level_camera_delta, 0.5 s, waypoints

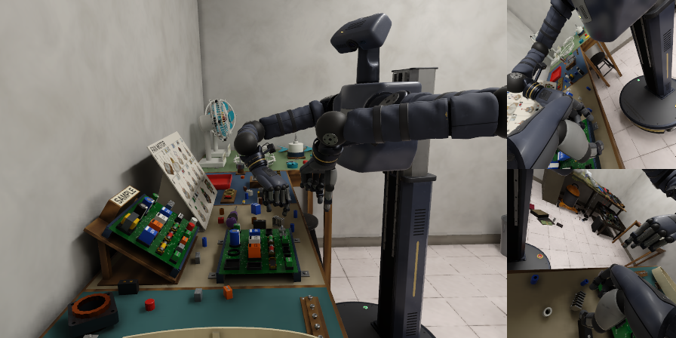R 60 341 978, 0 100 0, 74 0 -67, 27, tips 15 18 124, 15 75 125, 6 44 74, -10 40 66, -21 39 60. L 167 269 819, -1 100 0, 10 0 -99, 25, tips 15 -19 124, 15 -75 126, 6 -43 74, -10 -40 66, -21 -40 59. Base. Camera 401, -1 21 98, 100 3 0

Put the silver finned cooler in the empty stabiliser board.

R499509501500498500499t500500500m500500500r500500500l500500500 L500499501499500500499t500500500i500500500m500500500r500500499l500500500 B500500500
